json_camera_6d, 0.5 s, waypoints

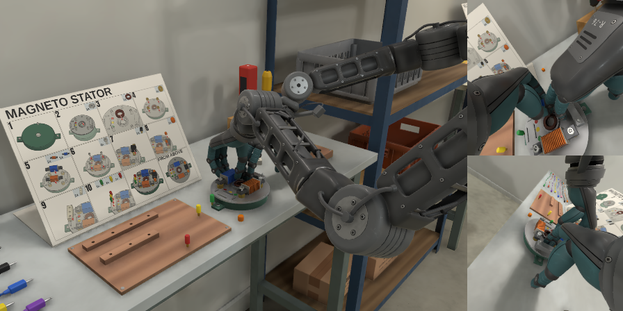R 72 41 1111, -5 92 39, -78 21 -59, 86, tips 15 -4 125, 24 97 125, 7 96 124, -10 40 66. L -3 39 1080, 6 88 47, 73 29 -62, 18, tips 13 -30 124, 15 -62 124, 4 -63 125, -12 -62 121. Base. Camera 529, 1 -91 -41
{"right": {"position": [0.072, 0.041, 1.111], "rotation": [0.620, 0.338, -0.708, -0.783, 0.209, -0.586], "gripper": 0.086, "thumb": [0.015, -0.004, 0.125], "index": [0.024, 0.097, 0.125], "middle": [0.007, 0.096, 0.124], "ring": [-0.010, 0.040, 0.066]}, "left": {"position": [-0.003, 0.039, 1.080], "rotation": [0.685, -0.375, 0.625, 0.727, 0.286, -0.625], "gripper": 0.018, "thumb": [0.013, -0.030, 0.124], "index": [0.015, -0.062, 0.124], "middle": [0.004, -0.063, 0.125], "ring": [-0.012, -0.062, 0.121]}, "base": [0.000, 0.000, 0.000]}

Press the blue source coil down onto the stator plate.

{"right": {"position": [0.076, 0.055, 1.117], "rotation": [0.615, 0.329, -0.717, -0.789, 0.246, -0.563], "gripper": 0.091, "thumb": [0.015, -0.004, 0.124], "index": [0.024, 0.097, 0.125], "middle": [0.003, 0.106, 0.127], "ring": [-0.010, 0.040, 0.066]}, "left": {"position": [-0.003, 0.035, 1.077], "rotation": [0.677, -0.378, 0.631, 0.734, 0.283, -0.618], "gripper": 0.000, "thumb": [0.020, -0.072, 0.103], "index": [0.020, -0.038, 0.115], "middle": [0.005, -0.051, 0.120], "ring": [-0.011, -0.055, 0.118]}, "base": [0.000, 0.000, 0.000]}
